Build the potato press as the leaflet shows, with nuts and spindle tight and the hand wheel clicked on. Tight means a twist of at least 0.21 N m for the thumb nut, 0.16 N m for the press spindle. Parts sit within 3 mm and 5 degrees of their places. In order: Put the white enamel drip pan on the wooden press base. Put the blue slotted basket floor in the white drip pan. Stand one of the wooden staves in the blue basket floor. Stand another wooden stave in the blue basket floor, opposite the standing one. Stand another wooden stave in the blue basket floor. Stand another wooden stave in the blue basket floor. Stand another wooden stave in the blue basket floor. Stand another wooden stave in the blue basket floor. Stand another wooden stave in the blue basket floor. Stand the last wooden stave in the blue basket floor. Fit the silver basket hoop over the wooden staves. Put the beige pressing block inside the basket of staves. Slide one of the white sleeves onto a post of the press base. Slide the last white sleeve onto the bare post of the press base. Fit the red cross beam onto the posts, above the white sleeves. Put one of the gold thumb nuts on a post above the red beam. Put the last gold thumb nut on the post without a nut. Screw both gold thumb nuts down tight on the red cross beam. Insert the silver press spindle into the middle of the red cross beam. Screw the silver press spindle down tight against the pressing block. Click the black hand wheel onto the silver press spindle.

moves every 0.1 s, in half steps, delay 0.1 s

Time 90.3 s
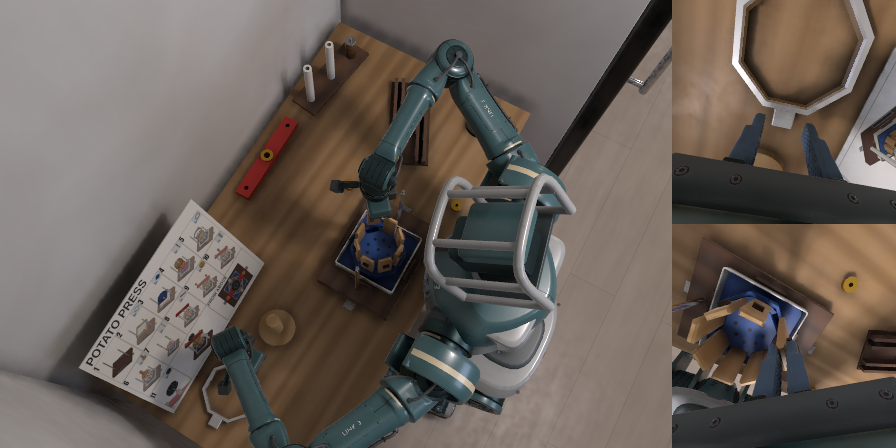C570 R511862388500600500479500598008e552806452 L435893308500600500412500547044e472819246

R499504494
hold
hold
hold
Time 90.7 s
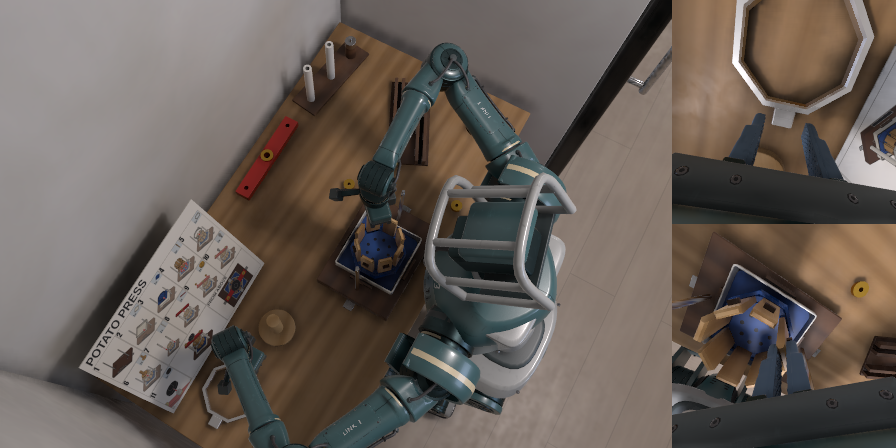C570 R510863386500600500476500597008e549807450 L435893308500600500412500547044e472819246

R500510500
R498520500502502500500
R498524500
R500524500
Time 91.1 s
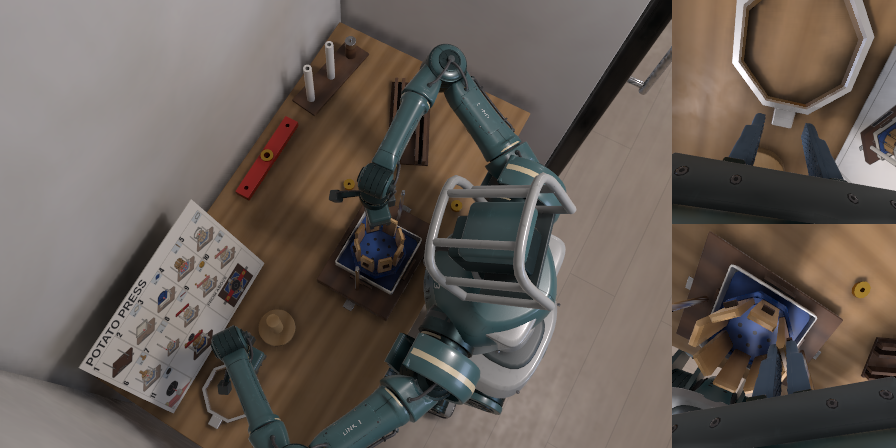C570 R510866386500600501476499597008e549808450 L435893308500600500412500547044e472819246

R502524500
R502522500
R502514500
hold
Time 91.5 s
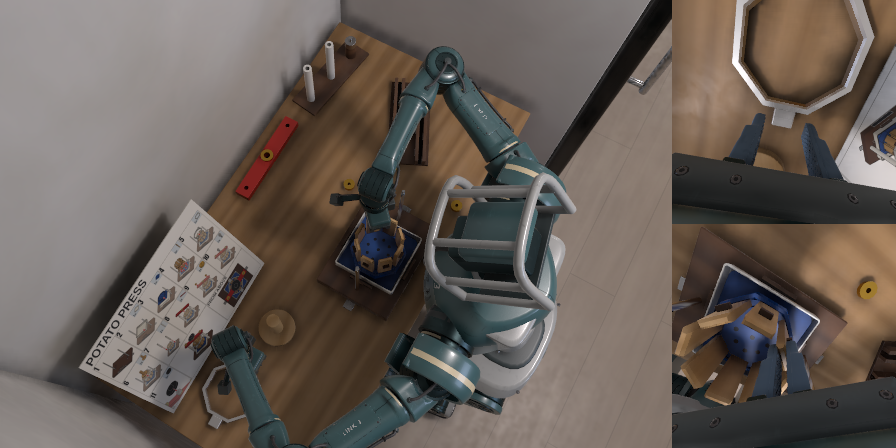C570 R510871386500600501476499597008e548810451 L435893308500600500412500547044e472819246

hold
L502512500
L504526501501498502500
L502532500
L500530500500500500500
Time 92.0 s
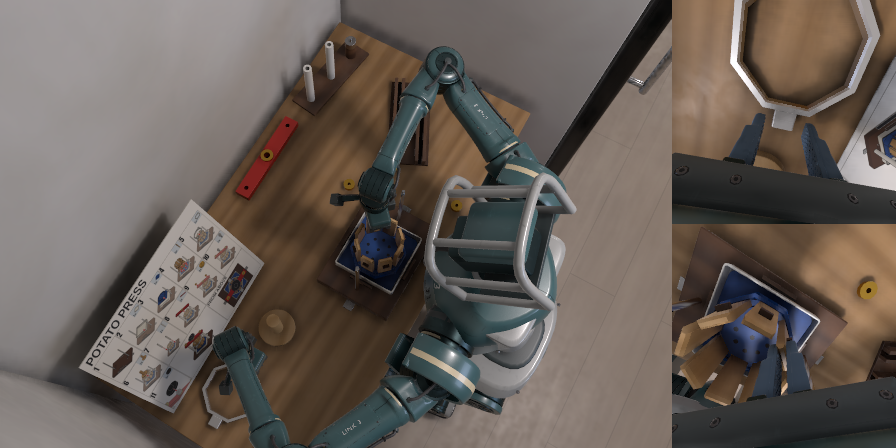C570 R510871386500600501476499597008e548810451 L435895308500600501411499546044e471819246

L500520500
R502504500500500498511 L500508500500500500460
L500500500500500500460
L500500500500500500460
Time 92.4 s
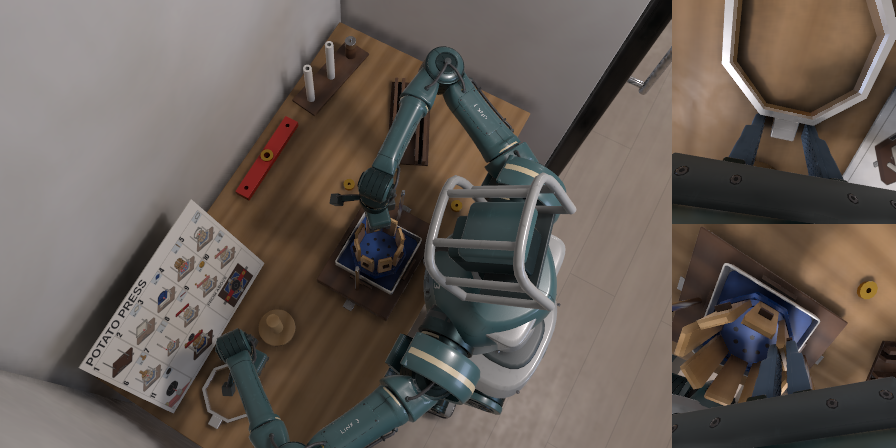C570 R510871386500600501477499597009e548810451 L435900308500600501411499546041e471821246

hold
hold
hold
R500496500 L500496500
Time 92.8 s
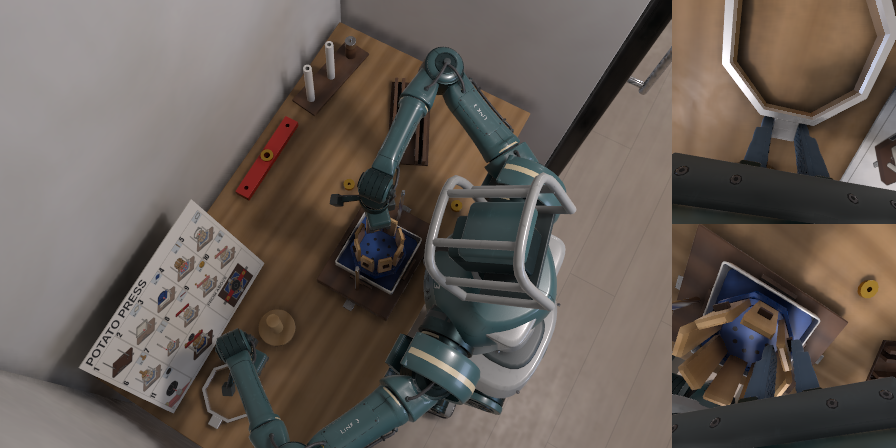C570 R511872386501600501477499597019e548811451 L435900308500600501411499546025e471821246

R500480500 L504478501
R500460500500500500523 L509456506
R500440502e511466497 L526436519
R496432509500502502500e517462498 L547422534
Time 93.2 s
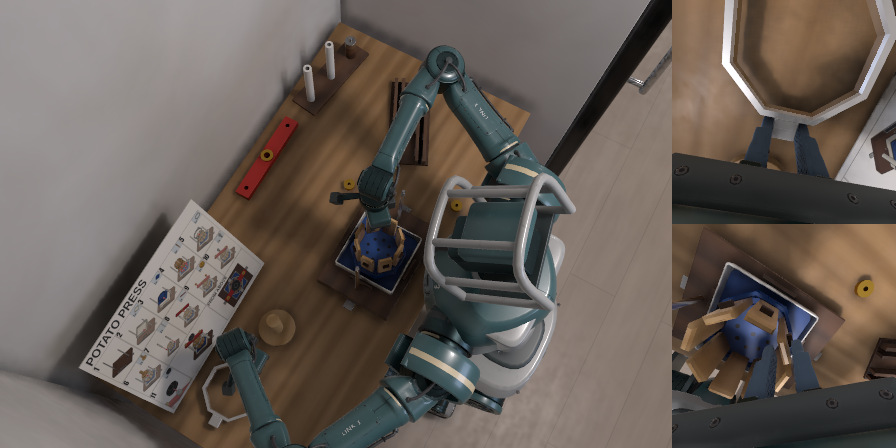C570 R511867386501600501476499597022e548809450 L436895309500600501411499546025e472820245

R483446543499514504500 L560416541500504500500
R469466583499526506500 L563416546500506500500
R460484604498532508500 L567424553498510500500
R457494609500534508500 L571432563498518500500
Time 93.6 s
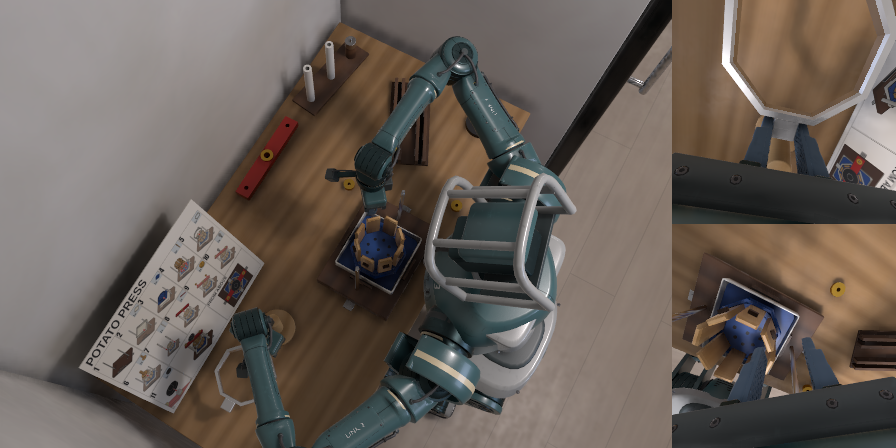C570 R507855395498600500487499599042e556804454 L448878317499600501412499548025e472815245

R456498611500534508500e544512523 L571444571500526498500e479456553
R456498611500534508500e537508517 L572454577500532498500e478454567
R456498611502534511500e528510513 L573464582500538500500e477456579
R456500611502534509500e518510509 L572470584500540500500e479460585
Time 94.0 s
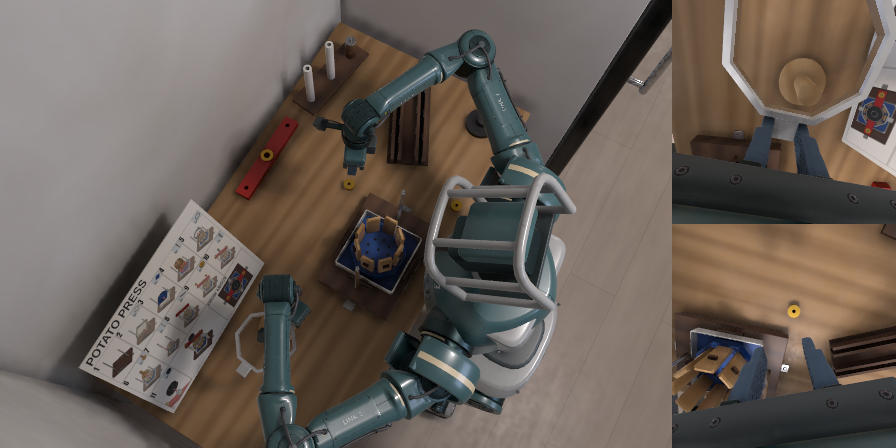C570 R497854420492600501513500599042e565807459 L464865332500600501423500563025e468806257

R454498612502534509500 L574470586500544500500e484462593
R454498612504534509500 L576472584500546500500e489466596
R456498613504534509500 L582476578500554498500e495470596
R456498611504534509500 L588478571500566498500
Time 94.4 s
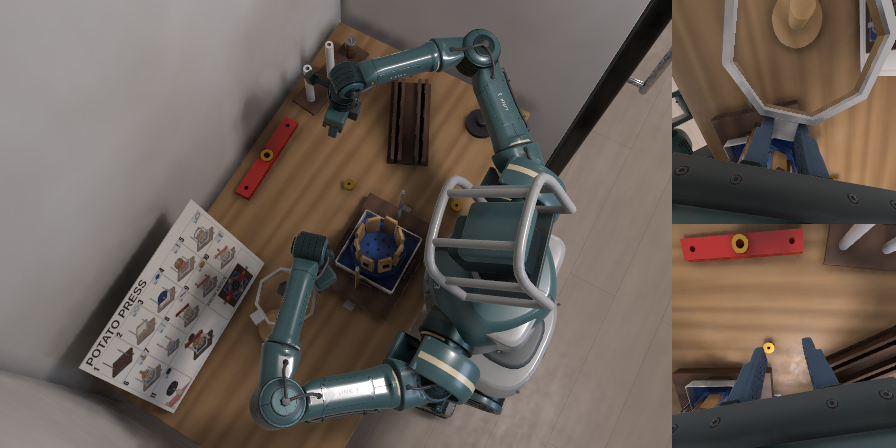C570 R488854445487599505538500593042e568809460 L481859350500600500447500585025e464797277

R456498611504534507500 L594482562502578500500
R455498610506534508500 L599488549502586500500
R455498610506534508500 L605496532500584500500
R458500605506532508500 L609502516500574500500
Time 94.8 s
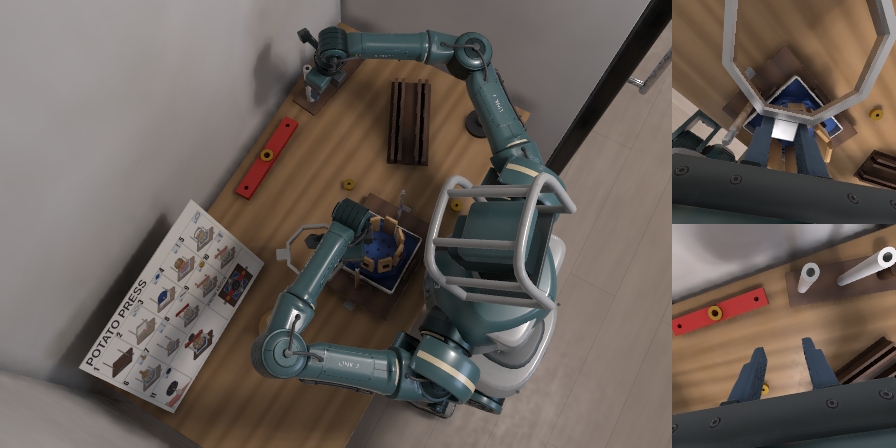C570 R479854470484598512560500580042e563810459 L502855364500600500502500600025e465793298

R468510581505524505500 L611510500500556500500
R477520550503516503500 L604518486500538500500
R487516521503508503500 L578526484502524499500
L548530489502512499500
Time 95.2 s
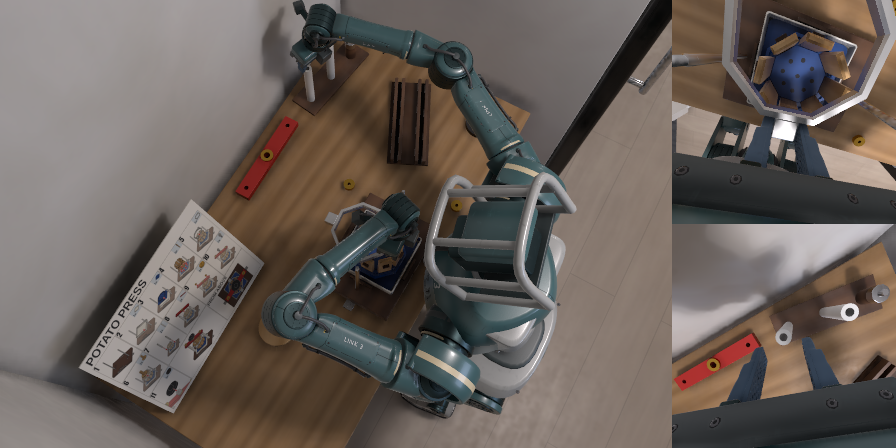C570 R473856488484597518574500567042e553812454 L525857364500600499546501589025e470792314

R498500500 L522520495500504500500
R498500500500500500500
hold
L498498500502500500500
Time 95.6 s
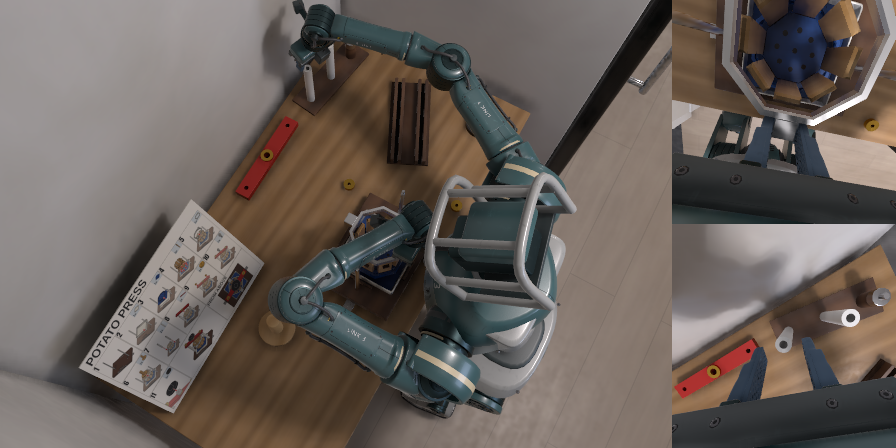C570 R472856489483597520575500566042e552813454 L532862363500600499551500586025e472792320

hold
L500500500500500502500
L500504500497500505500
L502510500494500509500
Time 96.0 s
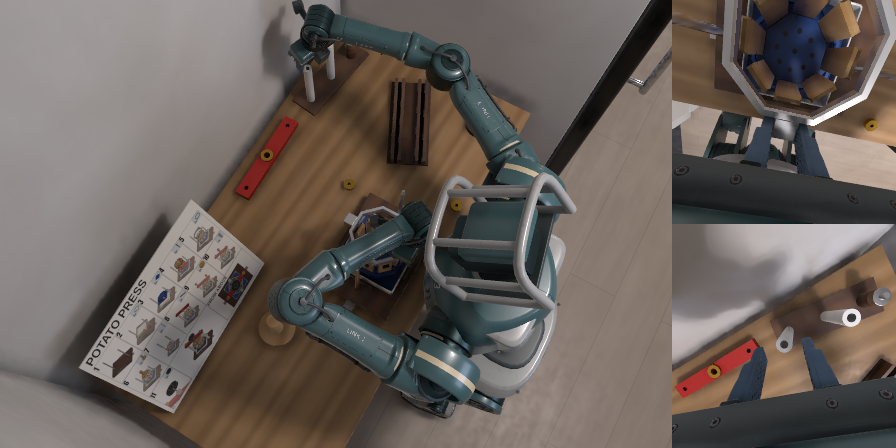C570 R472856489483597519575500566042e552813454 L532862362500600500551500586025e472792319

L502512500494500507500
L500512500
L497508497500502502500
L495504495
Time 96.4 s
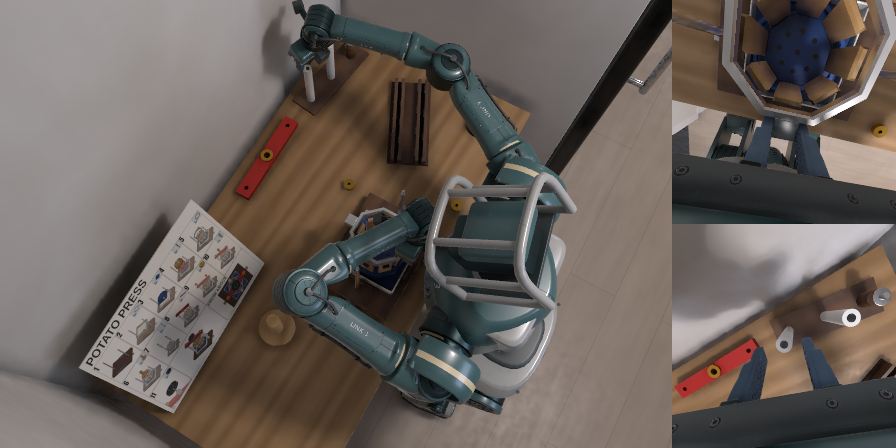C570 R472856489483597519575500566042e552813454 L532864363496600496551505586025e474792323

L499504496507500498500
L500508498512498495500
L500514500
L500520502502500499500
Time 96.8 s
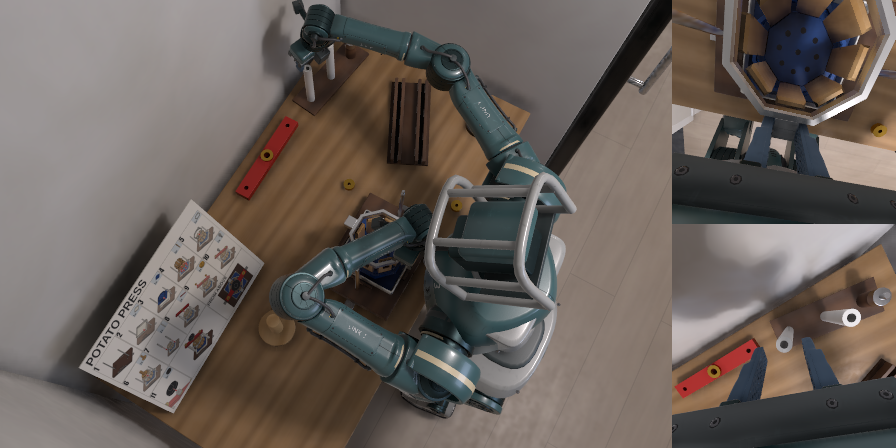C570 R472856489483597519575500566042e552813454 L532866362498600500551501586025e472793321

L501524502
L500524500
L500514500
hold
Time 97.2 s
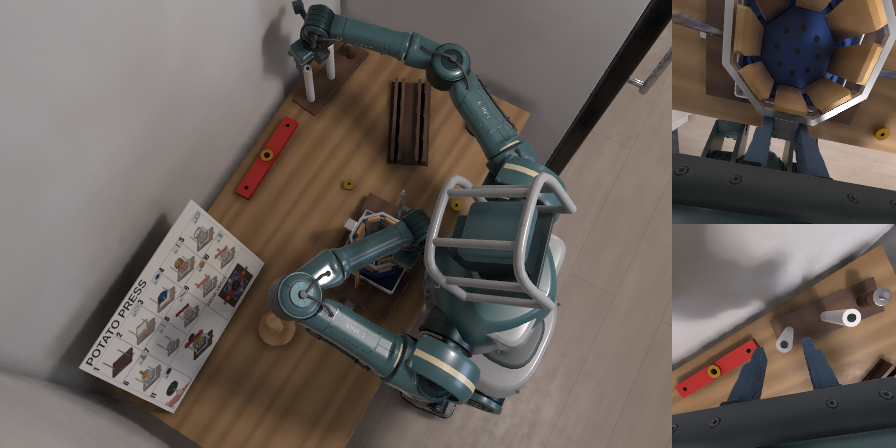C570 R472856489483597519575500566042e552813454 L532871362499600501551500586025e472796322

hold
R500500500 L500502500
hold
hold
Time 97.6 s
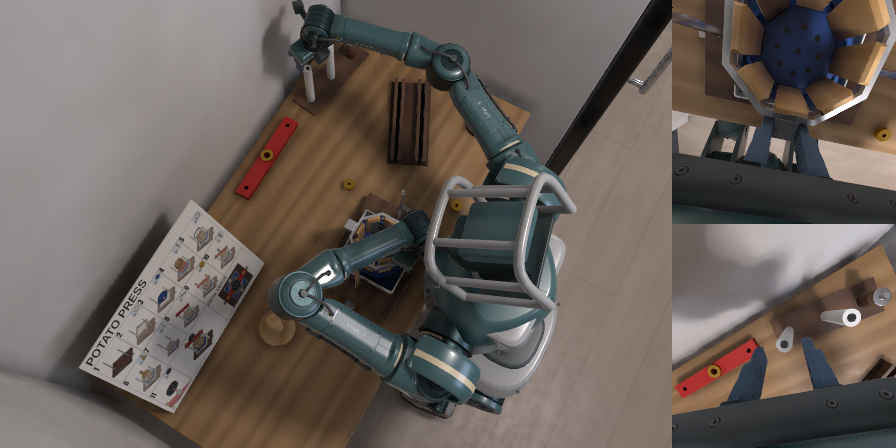C570 R472856489483597519575500566042e552813454 L532871362499600501551500586025e472796322

hold
hold
hold
hold
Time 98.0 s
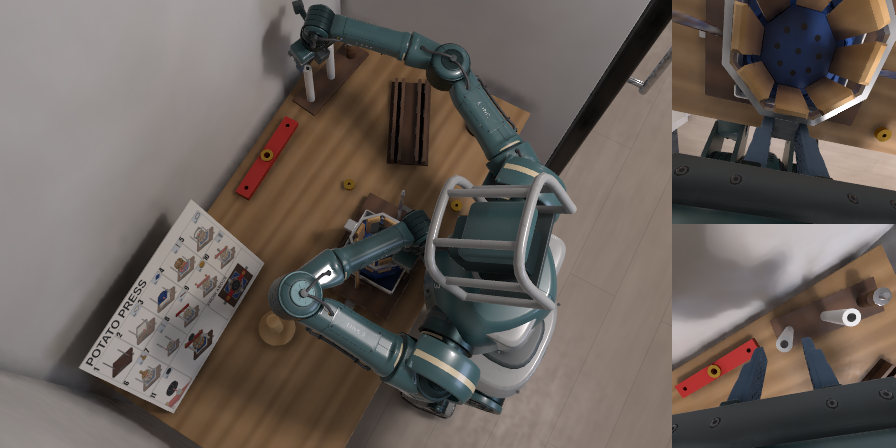C570 R472856489483597519575500566042e552813454 L532871362499600501551500586025e472796322

hold
hold
hold
L500502500500500500511
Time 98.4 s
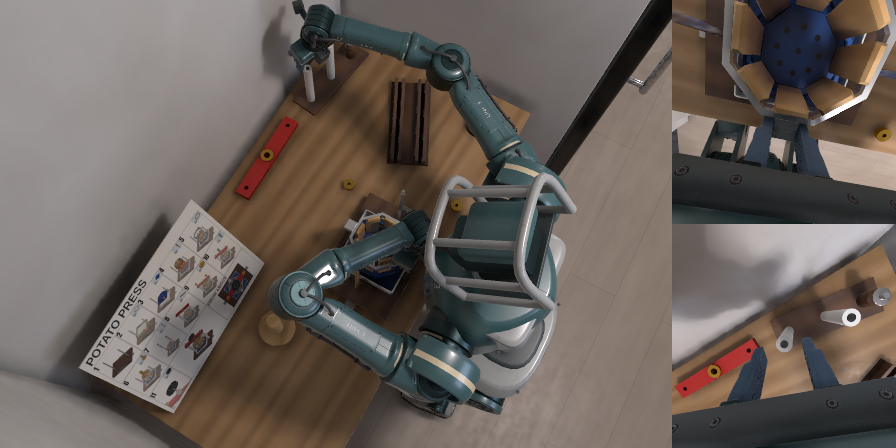C570 R472856489483597519575500566042e552813454 L532871362499600501551500586025e472796322

hold
hold
hold
L500492500
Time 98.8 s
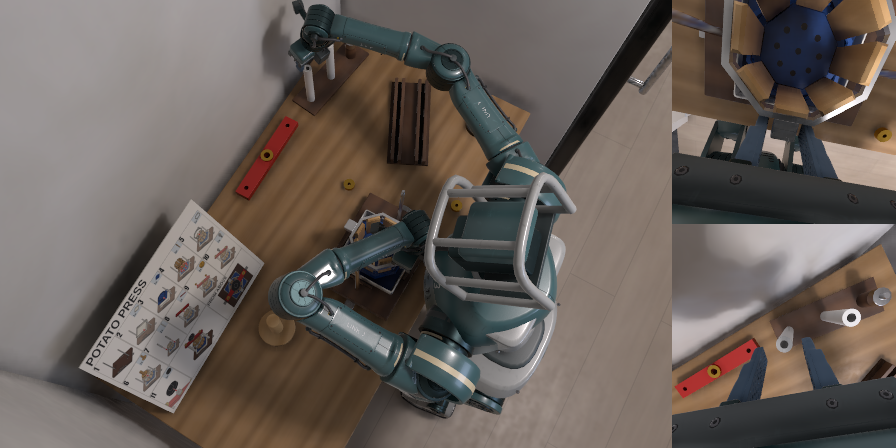C570 R472856489483597519575500566042e552813454 L532872362499600501551500586036e472796322

L500476502
L500454502500500500516
L498432500
L487424503
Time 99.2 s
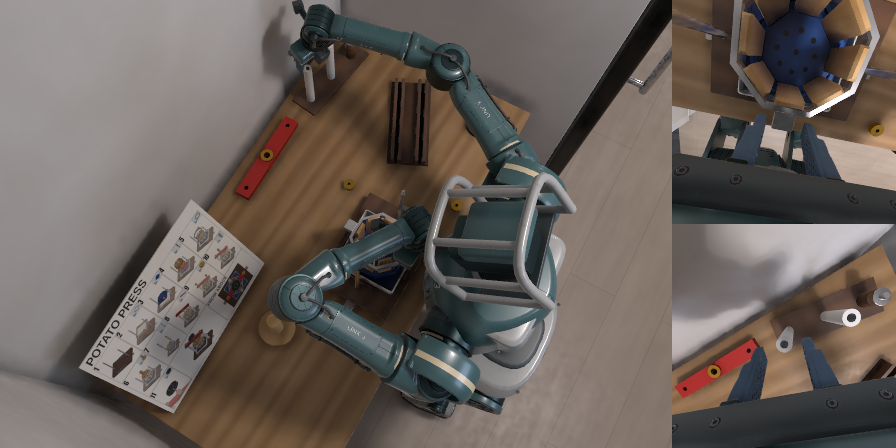C570 R472856489483597519575500566042e552813454 L532864362499600501551500586045e472793321

L456436510
L424460514
L403492518500498500500
L392516521500498500500
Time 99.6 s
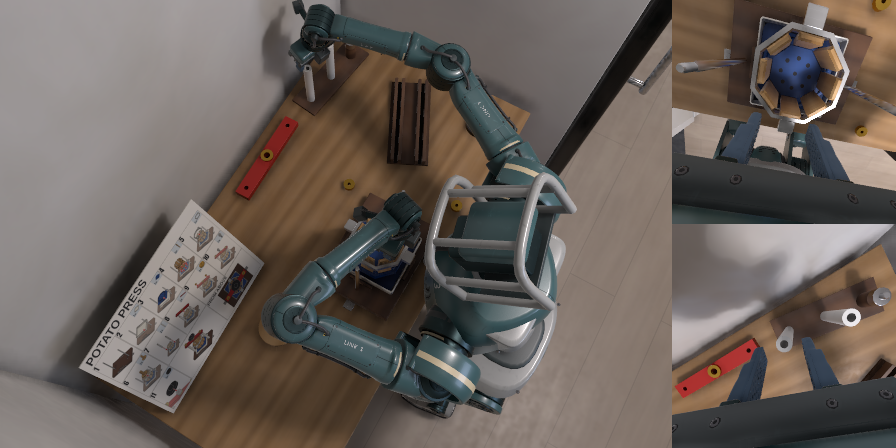C570 R472856489483597519575500566042e552813454 L520852364499600501551500586052e470791311

L390524520498498500500
L389524514
L388524502500498502500e482528454
L390526486e485526445
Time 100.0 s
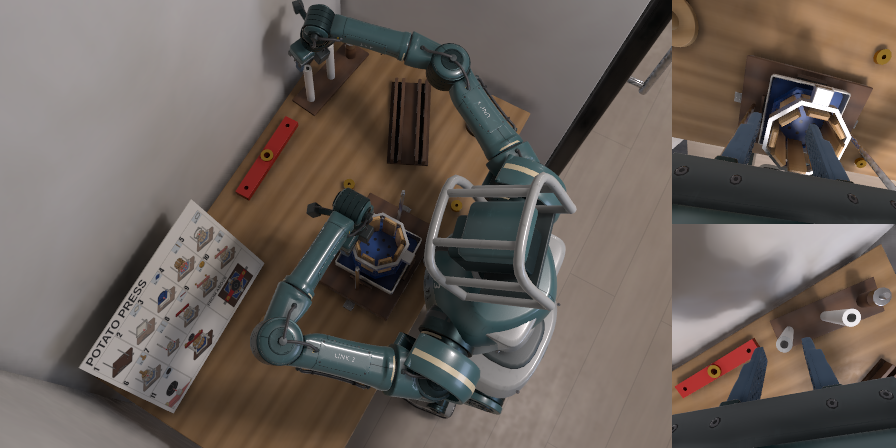C570 R472856489483597519575500566042e552813454 L496857368500600500550500587052e463800302

L395526466500498500500e485528435
L403526450500498500500
L414526432
L425524420500498502500
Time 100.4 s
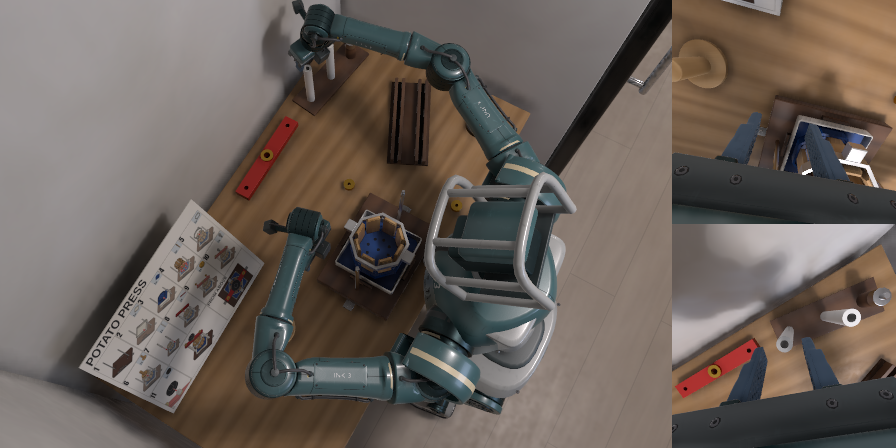C570 R472856489483597519575500566042e552813454 L473863360500600501549499587052e460806288

L433522412
L438520407498498500500
L441520405
L448522417500498500500
